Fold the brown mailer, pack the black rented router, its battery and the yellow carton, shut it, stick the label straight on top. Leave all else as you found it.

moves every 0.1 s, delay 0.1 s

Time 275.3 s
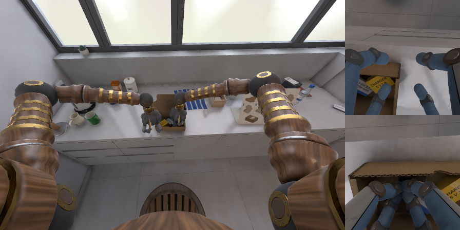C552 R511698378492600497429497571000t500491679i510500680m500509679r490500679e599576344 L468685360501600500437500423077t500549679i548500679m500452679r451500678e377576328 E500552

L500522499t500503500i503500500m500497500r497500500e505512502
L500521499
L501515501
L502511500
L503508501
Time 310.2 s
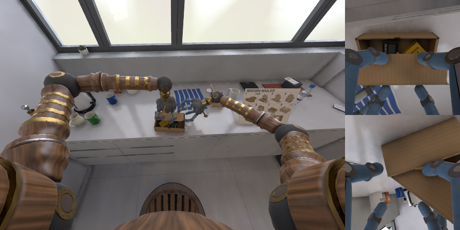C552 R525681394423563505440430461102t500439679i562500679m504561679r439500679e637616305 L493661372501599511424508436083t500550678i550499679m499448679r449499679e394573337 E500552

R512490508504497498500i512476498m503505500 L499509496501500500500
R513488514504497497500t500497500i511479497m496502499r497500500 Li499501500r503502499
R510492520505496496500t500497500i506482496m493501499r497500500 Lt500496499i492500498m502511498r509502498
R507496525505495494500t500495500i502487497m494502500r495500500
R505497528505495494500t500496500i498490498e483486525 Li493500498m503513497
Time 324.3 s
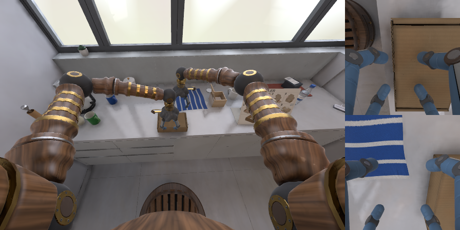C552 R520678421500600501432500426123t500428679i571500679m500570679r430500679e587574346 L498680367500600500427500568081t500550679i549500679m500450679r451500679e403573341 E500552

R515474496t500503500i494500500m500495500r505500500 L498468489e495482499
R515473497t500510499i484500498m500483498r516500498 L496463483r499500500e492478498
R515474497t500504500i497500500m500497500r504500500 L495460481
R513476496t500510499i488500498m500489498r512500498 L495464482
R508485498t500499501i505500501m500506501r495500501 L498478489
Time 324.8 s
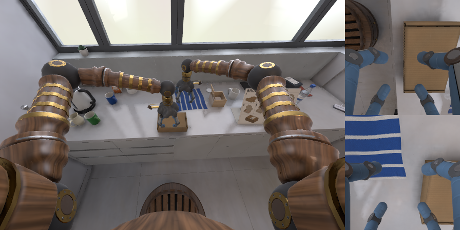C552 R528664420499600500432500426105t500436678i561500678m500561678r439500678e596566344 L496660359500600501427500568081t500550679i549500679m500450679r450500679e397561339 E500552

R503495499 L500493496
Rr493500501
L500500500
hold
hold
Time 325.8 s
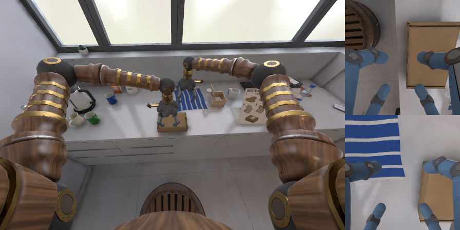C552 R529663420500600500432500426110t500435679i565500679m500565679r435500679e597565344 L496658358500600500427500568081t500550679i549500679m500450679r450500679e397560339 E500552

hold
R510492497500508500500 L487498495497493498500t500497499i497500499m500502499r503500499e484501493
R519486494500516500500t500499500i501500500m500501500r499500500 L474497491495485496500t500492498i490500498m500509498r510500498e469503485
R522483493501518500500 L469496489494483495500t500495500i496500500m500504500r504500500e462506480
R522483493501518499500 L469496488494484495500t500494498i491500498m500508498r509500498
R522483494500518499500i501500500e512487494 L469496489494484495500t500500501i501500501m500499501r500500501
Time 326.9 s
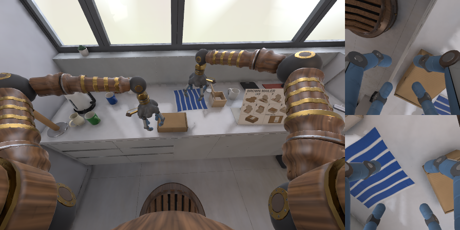C552 R549649415501600501403501475113t500434679i567500679m500566679r434500679e615552335 L469656349518597487404521521062t500540679i540500679m500459679r460500679e362564314 E500552

R523484494500518500500 L470496489494484496500t500487495i481500493m500518493r518500493e472506468
R523485494500518500500m500501500 L470496489494484496500t500496500i496500500m500502500r503500500e473506466
R522483494500518500500 L470496490494484496500t500498501i499500502m500500502r500500502e474508464
R523484494500518500500t500499500i501500500m500501500r499500500 L470497489494484495500t500501503i503500504m500496504r497500504
R523484494500517499500 L470497489494484495500t500498501m500501502r501500502e479506463
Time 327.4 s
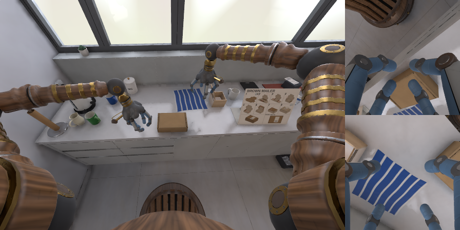C552 R562641413501600502401501510115t500433679i567500679m500567679r433500679e624545329 L453654344532594485405530488047t500533678i531500678m500466678r468500678e346568292 E500552

R523485494500517499500t500499500 L470497489494484496500t500496500i496500500m500504500r504500500
R524488493499518500500i501500500 L470496489494484496500t500496500i496500500m500505500r505500500
R526493493499518500500t500499500i502500500m500501500r499500500e509495492 L471497488494484495500t500495500i495500500m500505500r505500500
R527495493500518500500e509493491 L471497488494484496500t500496500i496500500m500504500r505500500
R526496492500518500500t500499500i501500500 L472497489494485496500m500505500
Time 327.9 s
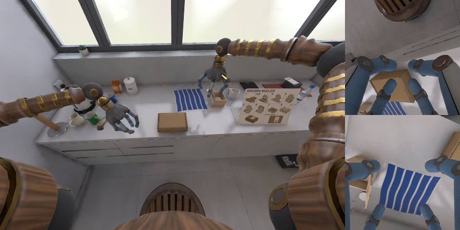C552 R575634410503600501410502544117t500432679i568500679m500568678r432500679e630539323 L437652338545588487418535456036t500527679i527500679m500471679r473500679e336570269 E500552

R527496491500518499500 L483498494497491498500t500495498i492500497m500507497r508500497e495501481
R528497492500518499500t500499500i501500500m500502500r498500500 L495499498499497499500t500499500i499500500m500502500r501500500e499498497
R528497493499518500500t500499500 Le501500504
R528498492499518500500r499500500 Lt500502501
R527496492500517499500 Lm500500501
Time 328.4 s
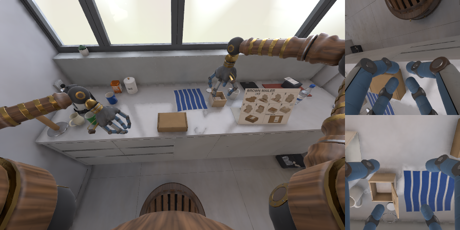C552 R590633406504600500431503572120t500431679i569500679m500570678r430500679e637536316 L430651336549586488425536445029t500524678i523500678m500475678r477500678e334570262 E500552

R527496491500517499500t500499500i501500500r499500500e508497491 L501499498
R526495491500518500500e507495491 Li501500500
R527496491500518500500t500499500e506495492
R527497492499518499500
R527497492499518499500t500499500i502500500m500502500r499500500
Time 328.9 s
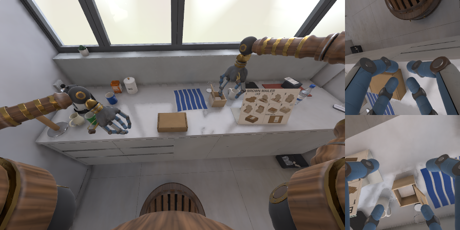C552 R604631402504600498459503591121t500430679i570500679m500570678r430500679e642532310 L431651336549586488424536445030t500525679i525500679m500475679r476500679e334570263 E500552

R527496492500518500500t500499500
R527496492500518500500i501500500e506497492
R527496492500518500500e504496494
R527496491499517499500t500499500i501500500r498500500
R526497491499517499500
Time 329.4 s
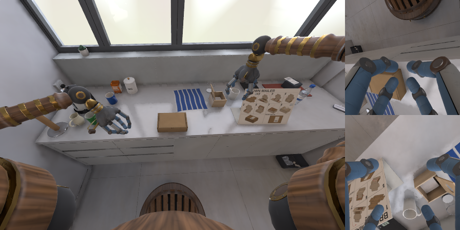C552 R619629398504600496494504600123t500429679i571500679m500572678r429500679e647530304 L431651336549586488424536445030t500525679i525500679m500475679r476500679e334570263 E500552

R526496492500518500500t500499500r499500500
R527496492500518500500e504497493
R527496492500518500500t500499500i501500500m500502500r499500500e506503494
R526496491499518499500e507507494
R527497491499518499500t500499500e505504495
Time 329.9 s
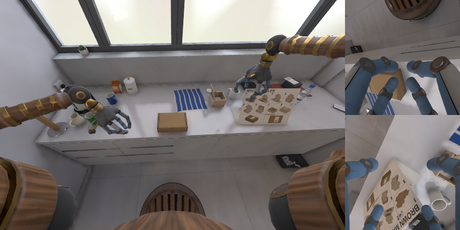C552 R634628394502600494528505596125t500428679i572500679m500572678r428500679e651530298 L431651336549586488424536445030t500525679i525500679m500475679r476500679e334570263 E500552

R526496492500518500500e504501495
R526496492500518500500t500499500i502500500r499500500e504501495
R527497492499518500500t500499500e503502496
R527497491499518500500i501500500e503502497
R526496491500517499500e503501496
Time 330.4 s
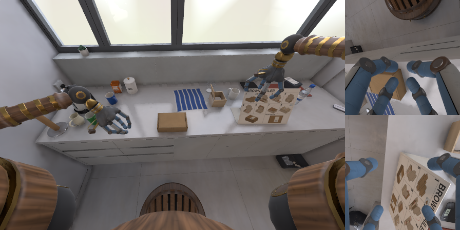C552 R650626390500600492562507578127t500426679i574500679m500573678r427500679e654530293 L431651336549586488424536445030t500525679i525500679m500475679r476500679e334570263 E500552

R526496492500517499500t500499500i501500500m500502500r498500500e502501497
R526496492499518500500e502503498
R525496492499517500500e502503499
R515498494500510499500
hold
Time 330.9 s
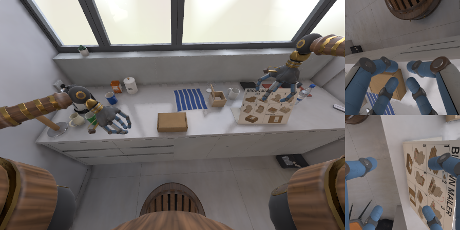C552 R662625386498600491582507557130t500426679i574500679m500575678r425500679e655530290 L430651336549586488424536445030t500525679i525500679m500475679r476500679e334570263 E500552

hold
R498498499500500500500
hold
R500499499
L500500499
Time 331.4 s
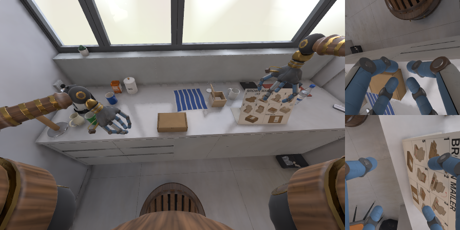C552 R662624386498600492583506556130t500426679i574500679m500575678r425500679e655529290 L431651336549586488424536445030t500525679i525500679m500475679r476500679e334570263 E500552

hold
hold
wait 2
B500497501
B499493502
B499489503
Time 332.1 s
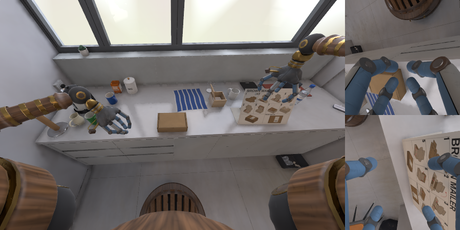C552 R663624386498600492582506556130t500426679i574500679m500575678r425500679e656529290 L431652336549586488424536445030t500525679i525500679m500475679r476500679e335570263 E500552

B499485504
L501499499 B499481505
B499477506
B499474508
B499471509
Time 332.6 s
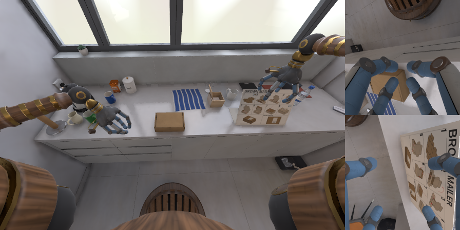C552 R663624386498600492582506556130t500426679i574500679m500575678r425500679e657529291 L431652336549586488424536445030t500525679i525500679m500475679r476500679e335570262 E500552

B498468509
B498464510
B498461511
B498458512
B498455512
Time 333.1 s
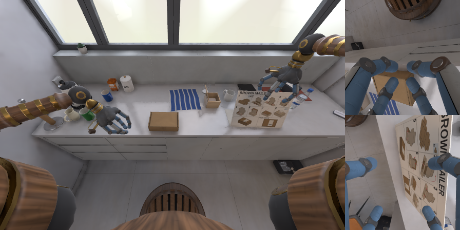C552 R663624386498600492582506556130t500426679i574500679m500575678r425500679e658529291 L431651336549586488424536445030t500525679i525500679m500475679r476500679e336570262 E500552

B498452513
B497449514
B497446515
B498444516
B498442517
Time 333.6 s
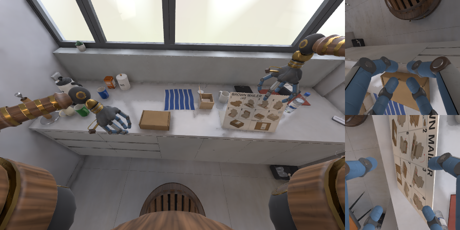C552 R663624386498600492582506556130t500426679i574500679m500575678r425500679e658529291 L431651336549586488424536445030t500525679i525500679m500475679r476500679e337570262 E500552

B497440517
B497438517
B497437518
B497435518
B497434518
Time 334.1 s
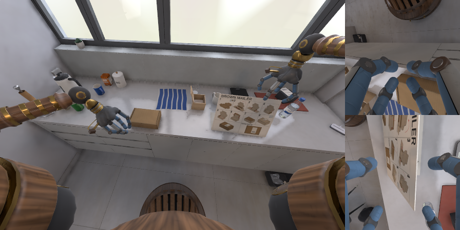C552 R663624386498600492582506556130t500426679i574500679m500575678r425500679e655529291 L430651336549586488424536445030t500525679i525500679m500475679r476500679e334570263 E500552

B497433519
B497432520
B497431520
B497430519
B497430519
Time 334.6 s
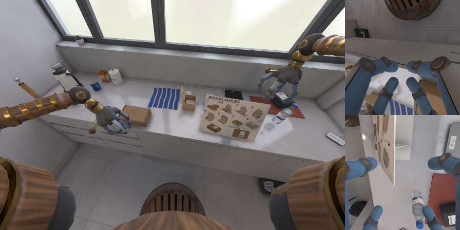C552 R663624386498600492582506556130t500426679i574500679m500575678r425500679e659530291 L430651337549586488424536445030t500525679i525500679m500475679r476500679e337570262 E500552

B497430520
B497430520
B497430519
B497431519
B497432519
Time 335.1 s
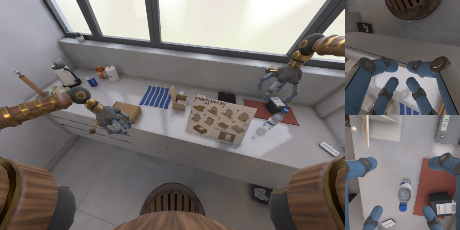C552 R662624386498600492582506556130t500426679i574500679m500575678r425500679e658530292 L430651337549586488424536445030t500525679i525500679m500475679r476500679e337570262 E500552

R499499499 B498433519
B498434519
B497435519
B497437518
B497439517
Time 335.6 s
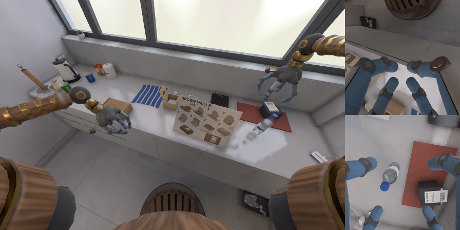C552 R662625386498600491582507556130t500426679i574500679m500575678r425500679e658530291 L430652336549586488424535445030t500525679i525500679m500475679r476500679e337570262 E500552

B497440516
B497442516
B498445516
B498447515
B498449514
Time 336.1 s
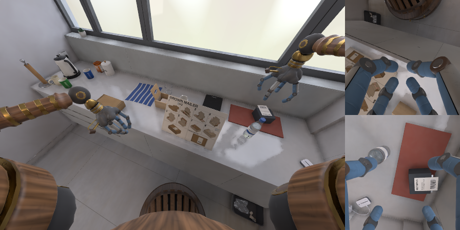C552 R662625386498600492582507556130t500426679i574500679m500575678r425500679e657530291 L430651337549586488424535445030t500525679i525500679m500475679r476500679e336570262 E500552

B497452513
B497456513
B498459512
B498461511
B498464510
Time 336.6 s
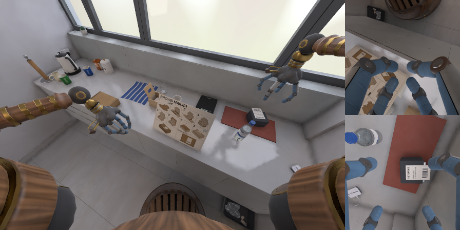C552 R662624386498600492582506556130t500426679i574500679m500575678r425500679e655530291 L430651337549586488424536445030t500525679i525500679m500475679r476500679e333570263 E500552

B499468509
B499471508
B499475507
B499479506
B499482505
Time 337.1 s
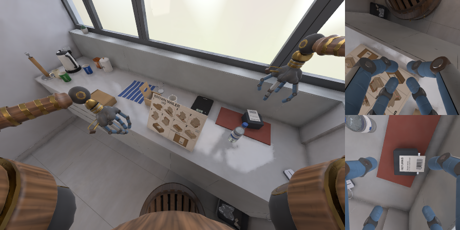C552 R662625386498600491582507556130t500426679i574500679m500575678r425500679e655529291 L430651336549586488424535445030t500525679i525500679m500475679r476500679e334570262 E500552

B499485504
B499489503
B499493502
hold
hold
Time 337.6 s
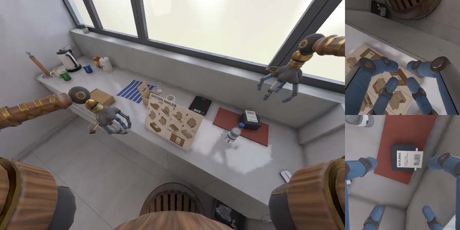C552 R662625386498600491582507556130t500426679i574500679m500575678r425500679e655530290 L430651336549586488424535445030t500525679i525500679m500475679r476500679e333570263 E500552

hold
hold
hold
hold
R501515500
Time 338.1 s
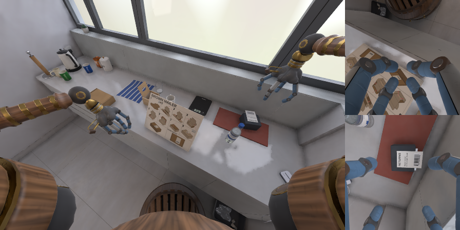C552 R662624386498600492582506556130t500426679i574500679m500575678r425500679e655529290 L430651336549586488424536445030t500525679i525500679m500475679r476500679e334570263 E500552

R501531501
R501539502e501523511
R501538502e500521511
R501537501e501524510
R501536500e500523510
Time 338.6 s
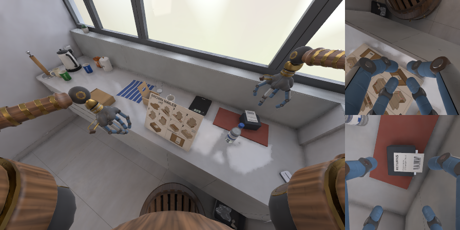C552 R663644388498600491583507556130t500426679i574500679m500575678r425500679e656541294 L430652336549586488424535445030t500525679i525500679m500475679r476500679e334570263 E500552

R501536500
R501533501
R501520500
R500506499
hold
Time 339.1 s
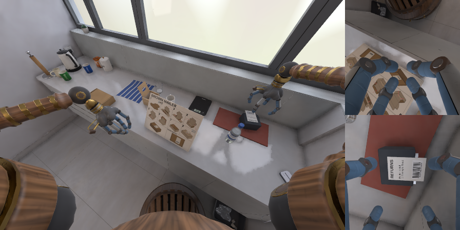C552 R664658388498600491582507556130t500426679i574500679m500575678r425500679e657550297 L430652336549586488424535445030t500525679i525500679m500475679r476500679e333570263 E500552

R499498498500501500500
R499498499
hold
hold
hold
R500499499
